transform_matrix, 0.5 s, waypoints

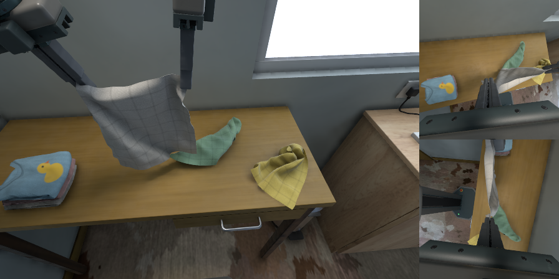R 524 15 1165, -14 11 -98, 99 1 -14, 2. L 519 222 1165, 20 -21 -96, -3 -98 21, 2. Base. Head -5 49. Camera 134 -5 1419, 65 -5 -75, -8 -100 0
right matrix: 0.010 0.989 -0.144 0.524 0.994 0.006 0.113 0.015 0.113 -0.145 -0.983 1.165; gripper: 0.002
left matrix: 0.980 -0.026 0.199 0.519 0.017 -0.977 -0.211 0.222 0.200 0.210 -0.957 1.165; gripper: 0.002
base: 0.000 0.000 0.000
head: -0.081 0.851

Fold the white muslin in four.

right matrix: 0.011 0.990 -0.144 0.524 0.994 0.005 0.113 0.013 0.113 -0.144 -0.983 1.165; gripper: 0.000
left matrix: 0.980 -0.025 0.199 0.519 0.018 -0.977 -0.211 0.220 0.200 0.210 -0.957 1.166; gripper: 0.000
base: 0.000 0.001 0.000
head: -0.082 0.851
